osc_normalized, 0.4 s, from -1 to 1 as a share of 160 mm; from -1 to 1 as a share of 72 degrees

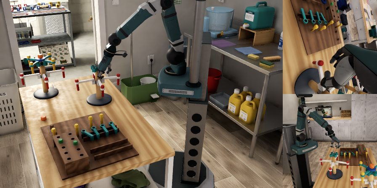R 470 163 233, 12 -41 -91, 49 82 -31, 16, tips 17 24 106, 17 67 107, 6 43 75. Base. Camera -40 1785 978, 15 -88 -46, -98 -17 0

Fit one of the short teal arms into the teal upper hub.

[-0.162, 0.299, -0.211, -0.143, 0.002, 0.420, 0.70, -0.001, -0.002, 0.001, -0.003, 0.001, -0.002, 0.000, 0.000, -0.008, 0.000, 0.000, 0.000]
